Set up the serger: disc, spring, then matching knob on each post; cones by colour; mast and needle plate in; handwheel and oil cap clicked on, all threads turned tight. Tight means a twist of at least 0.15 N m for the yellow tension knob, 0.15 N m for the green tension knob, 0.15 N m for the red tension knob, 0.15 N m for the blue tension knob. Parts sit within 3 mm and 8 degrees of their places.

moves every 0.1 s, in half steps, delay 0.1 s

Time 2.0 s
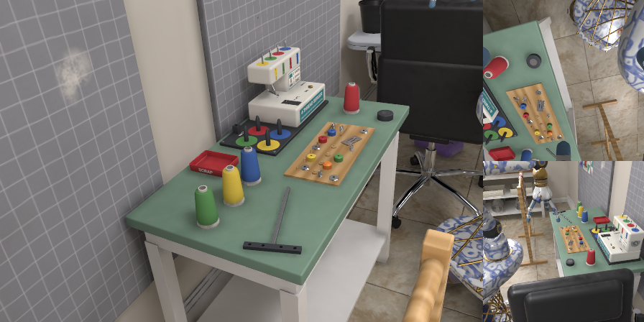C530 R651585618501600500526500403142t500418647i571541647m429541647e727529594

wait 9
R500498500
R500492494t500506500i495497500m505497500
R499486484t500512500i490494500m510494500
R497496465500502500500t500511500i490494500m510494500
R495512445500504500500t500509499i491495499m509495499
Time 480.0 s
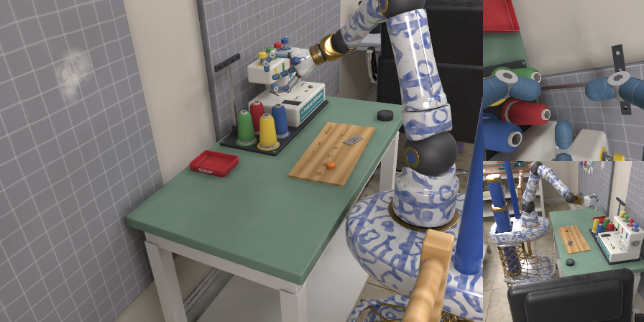C530 R510624579412544515485442580046t500469632i526515632m473515633e580558501

R544520462527460464500
R542524463525460465500
R542528466527460467500
R541534470527458467500
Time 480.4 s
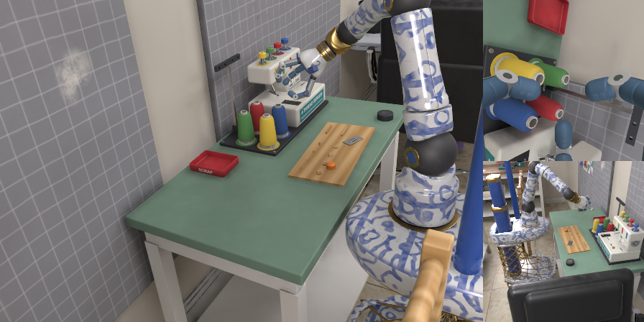C530 R519629571422563502451436559046t500469632i526515632m473515633e581556497

R539536472527458467500
R538538470524458467500
R539540472522458468500
R538542476522456468500
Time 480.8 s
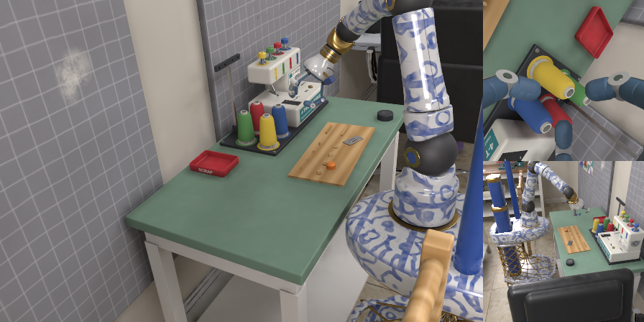C530 R528637564439579495423443529046t500469632i526515632m473515633e581555495

R538544476522456468500
R538548476519456468500
R539550477518456469500
R543554482518456469500
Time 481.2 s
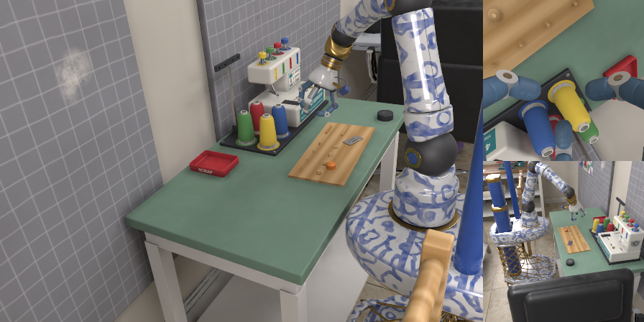C530 R537648559460591492409459494046t500469632i526515632m473515633e581555494

R545556480518456469500
R550562483517456468500
R556564486517456468500
R558562492514460471500
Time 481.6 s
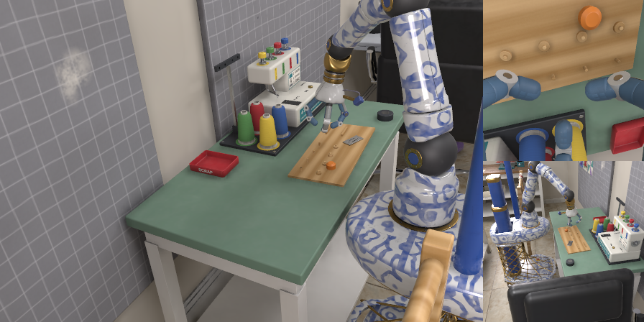C530 R547660556483598494410482460046t500469632i526515632m473515633e579555494

R560556496511466476500
R551542502506476483500
R538526505505486490500
R521512505503494494500
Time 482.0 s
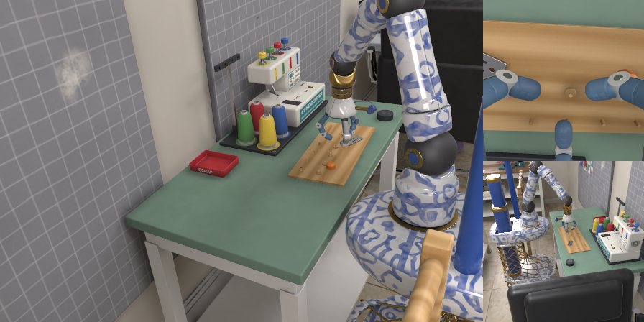C530 R559671555498600499420498441046t500469632i526515632m473515633e578556496

hold
hold
hold
B500499500
B500492500
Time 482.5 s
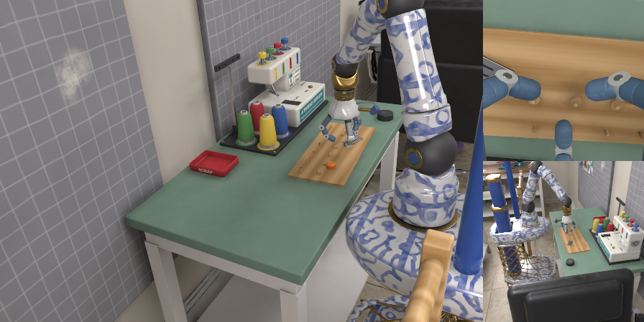C530 R561672556500600500421500439046t500469632i526515632m473515633e577556497

R500500500 B500480499
B500467499
B500458499
B500455499
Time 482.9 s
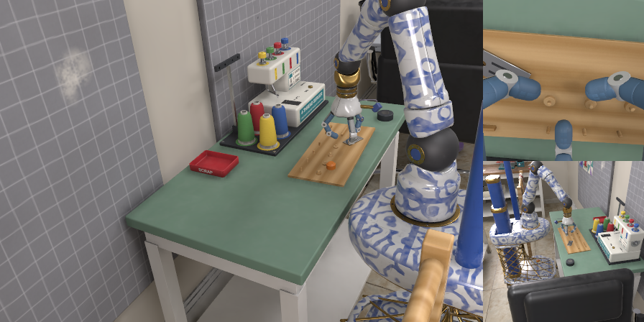C530 R565672562500600500420500439046t500469632i526515632m473515633e581556503

B500457499
B501465499
B501476499
hold
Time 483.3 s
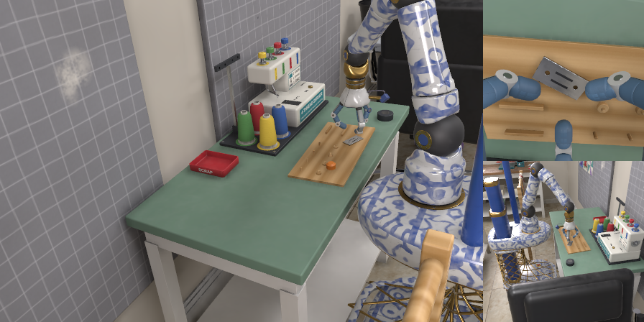C530 R574672578500600500420500440046t500469632i526515632m473515633e590556518

hold
hold
hold
hold
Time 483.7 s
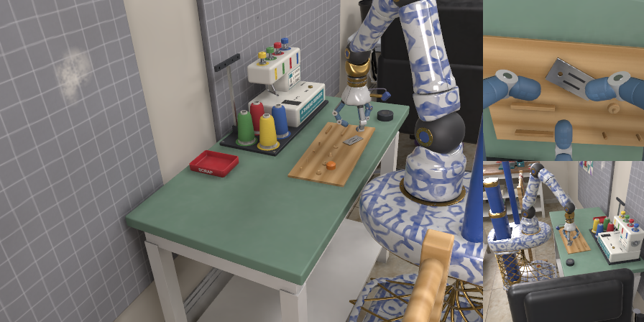C530 R575672580500600500420500440046t500469632i526515632m473515633e592556520

hold
R503508497
R504518496500502500500
R503528494500504500500
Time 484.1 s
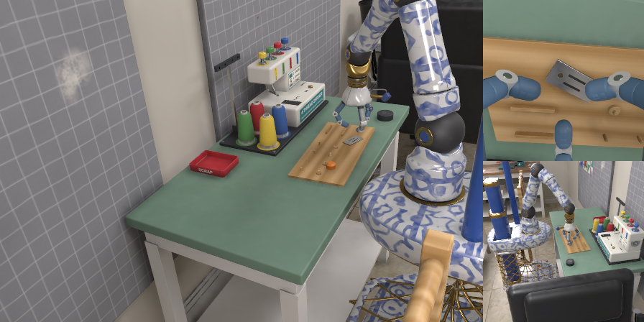C530 R576673579500600500420500440046t500469632i526515632m473515633e592556520

R502534496
R501534499
R500532500
R500526500
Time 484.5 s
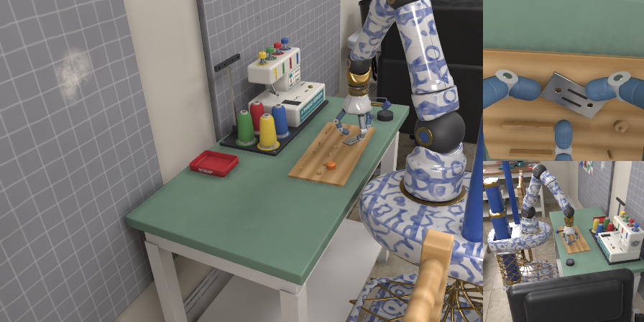C530 R576680579500600500419500441046t500469632i526515632m473515633e590558524

R500518500
R501508499
hold
hold
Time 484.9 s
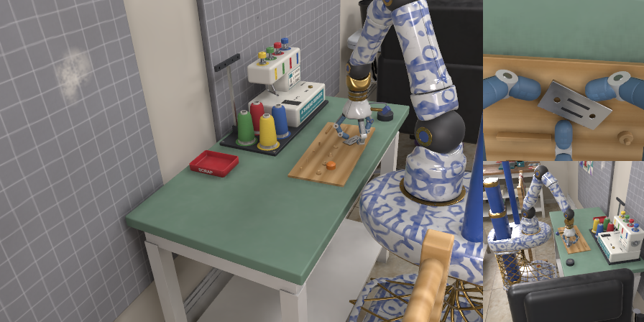C530 R576683579500600500419500441046t500469632i526515632m473515632e589560527

hold
hold
R500502500
hold
R500500500
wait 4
Rm499500501
Rm500500501
Rt500504500i496498500m504498500
hold
Rm504497500
Rt500505500i496498500m504497500
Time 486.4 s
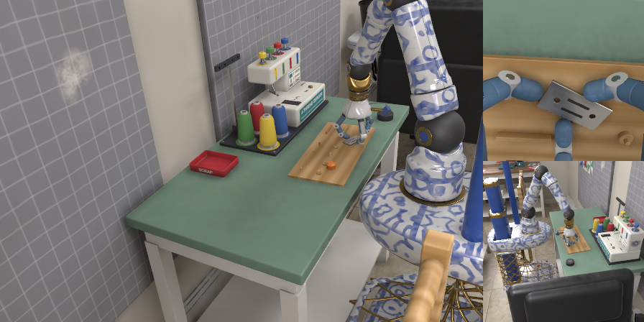C530 R576683579500600500419500441040t500472632i524514632m476514632e589560527

Rm504498500
Rt500504500i500500501m500501500
R500502500t500500499i497499498m503499498
Rt500500499i496498498m504498498
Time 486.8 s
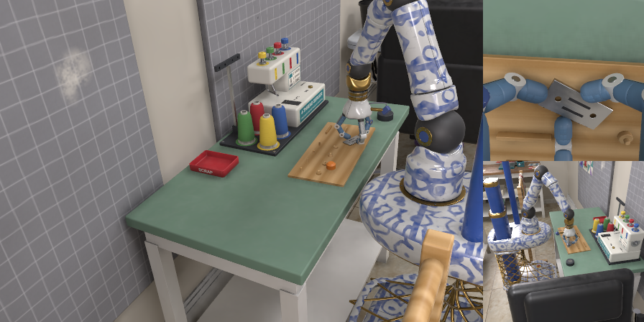C530 R576683579500600500419500441035t500475633i523513633m478513633e589560527

Rm505497498
hold
Rm504499498
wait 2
R500484500i496500498
R499466501500502500500
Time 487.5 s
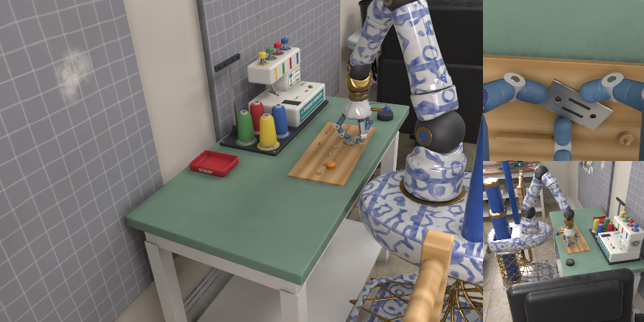C530 R576683579500600500419500441035t500475632i523512632m478512632e589560527

R488448511500510500500i496499498m504499498
R475442523500518500500
R461442537500526500500
R452448545500534500500
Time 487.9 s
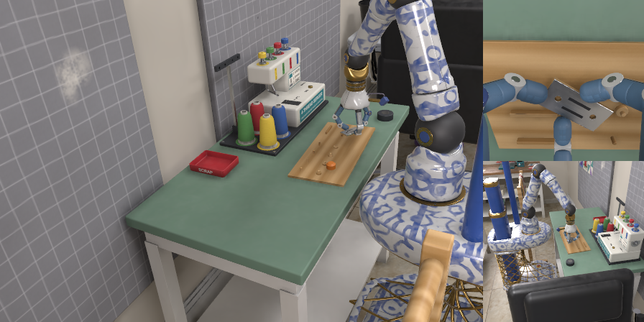C530 R574674581500600500415500447034t500475632i523512632m478512632e590558522

R447458549500538500500
R449464548500538500500
R452470545500538500500
R453472544501538501500
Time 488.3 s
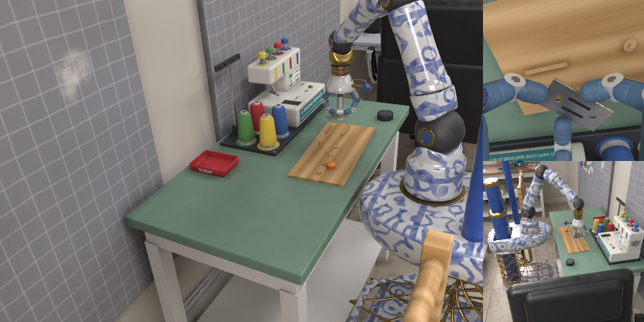C530 R563664591500600500404500470034t500475632i523512632m478512632e585560525

R453476544501538501500
R455476542501538501500
R453478544500538500500
R453478544500538500500
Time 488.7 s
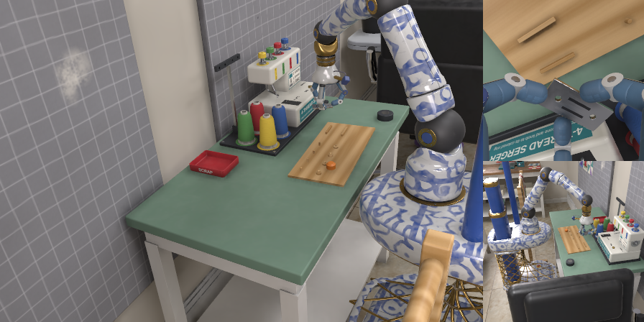C530 R554659600500600500400500498034t500475632i523512632m478512632e579564530

R450480547501538501500
R450480549501538501500
R446480553500538503500
R442482555500538503500
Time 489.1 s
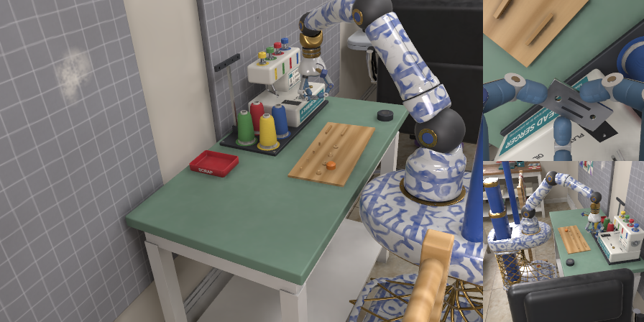C530 R544654610501600500403501526034t500475632i523512632m478512632e572571537

R443488553501532501500
R449496548501524501500
R465506533501516501500
R484514518501508501500
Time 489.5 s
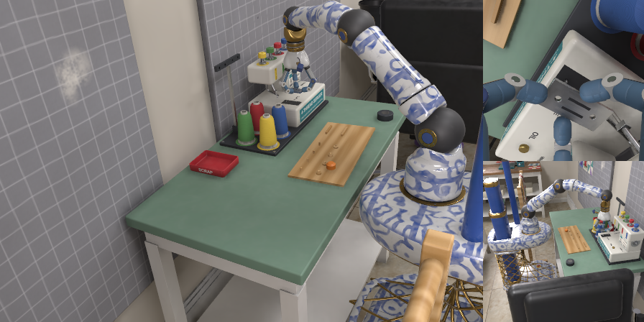C530 R532652621500600500412501548034t500475632i523512632m478512632e565584547

R494510505
hold
hold
hold
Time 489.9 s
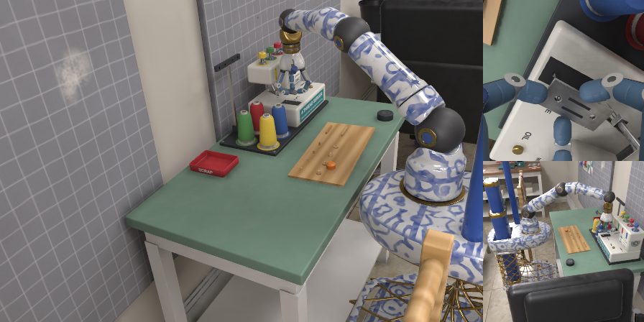C530 R530654623500600500414500551034t500475632i523512632m478512632e564588549

R500500500
R501502499
R504506496499498499500
R504508496
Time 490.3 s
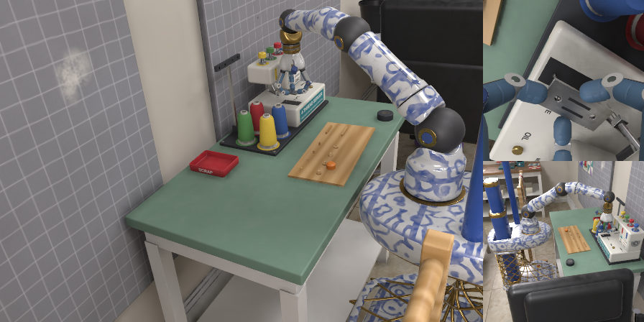C530 R530654623500600500414500551034t500475632i523512632m478512632e564588549

R504510496
R503508497501500499500
R503508497500498497500
R503510497
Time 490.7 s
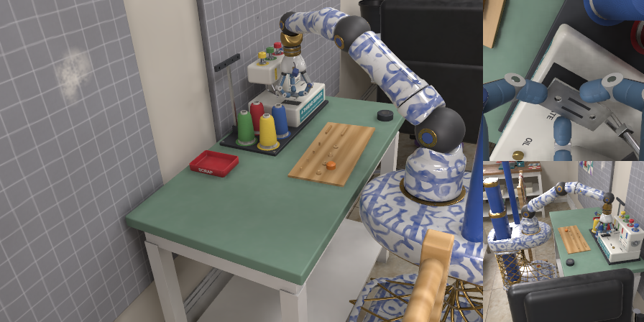C530 R531656622501600500413501550034t500475632i523512632m478512632e564587548

R503510497
R501510499
R501510499500498500500
R500510500499498499500
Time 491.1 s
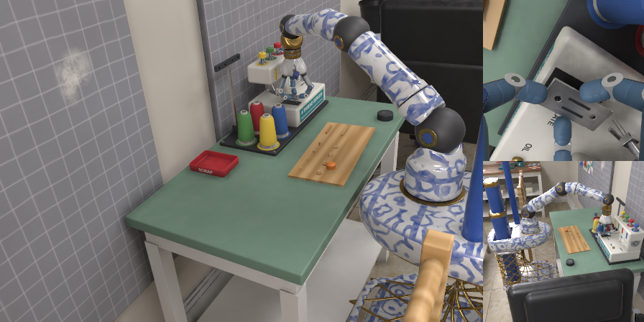C530 R531659622502600499413502549034t500475632i523512632m478512632e563587548

R500508500
R500510500
R501510499
R500510500
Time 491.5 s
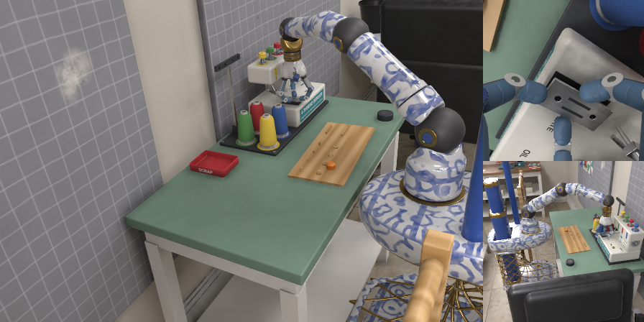C530 R531661622502600499413503549034t500475632i523512632m478512632e563588549

R500510500
R500510500
R500510500
hold
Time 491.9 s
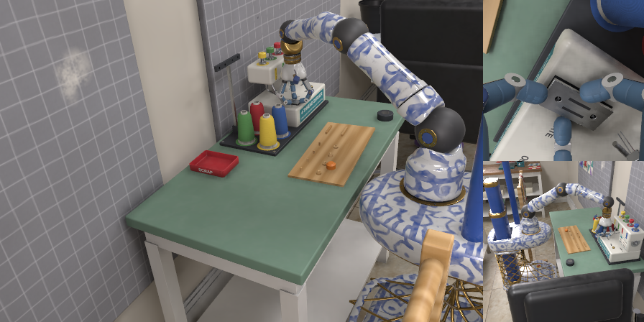C530 R531663622502600499413503549034t500475632i523512632m478512632e563589549

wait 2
Ri498499499m502499499
Ri500499500m501500500
Rt500499500i501501500m499501500
Rt500498500i502501500m498501500
Rt500497500i503502500m497501500
R500498500t500495500i504503500m496503500
